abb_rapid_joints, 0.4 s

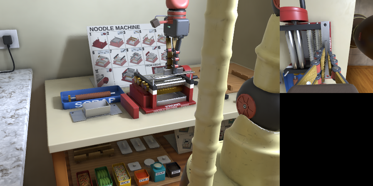R joints -2 -9 24 109 1 57 87, 459 20 156, -1 1 -100, -100 -8 1, 5. Torso joints 120. Camera -359 430 432, 87 -30 -38, -32 -95 0
MoveAbsJ [-2.2,-9.4,24.2,108.5,0.6,57.2,87.3], vmax, fine, tool0;
g_MoveTo 5.0;
Set_torso [120.0];

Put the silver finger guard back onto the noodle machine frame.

MoveAbsJ [-2.5,-9.1,24.4,108.5,0.6,56.7,87.6], vmax, fine, tool0;
g_MoveTo 0.0;
